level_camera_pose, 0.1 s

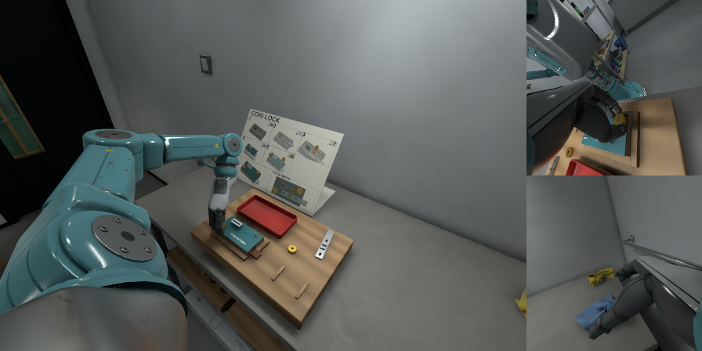R 443 343 -105, -16 53 83, 97 -6 22, 96, tips 15 -12 123, 21 106 124, 4 106 125. L -123 482 476, 1 100 0, 6 0 100, 22, tips 15 -29 124, 24 -66 125, 6 -67 125. Base. Head 55 34. Camera 570, 0 55 83, 100 0 0
R611586224484553583597494522096t500500500i500500500m500500500 L469621369501600500506500600022t500500500i500500500m500500500 B500500500 E500500

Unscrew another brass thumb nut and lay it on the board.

L470621369500600500554500584023t500501500
